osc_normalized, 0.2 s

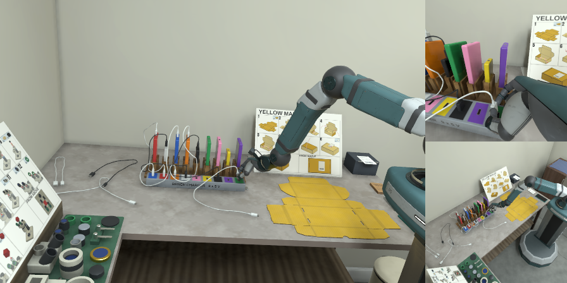R 455 -551 52, 63 -6 -78, -15 -99 -4, 4, tips 19 33 107, 19 59 108, 7 45 63. Base. Camera 695 742 707, -9 -93 -37, -99 6 10

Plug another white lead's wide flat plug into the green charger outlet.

[-0.012, 0.003, -0.001, 0.000, 0.000, 0.000, 1.00, 0.000, 0.000, 0.000, 0.000, 0.000, 0.000, 0.000, 0.000, 0.000, 0.000, 0.000, 0.000]
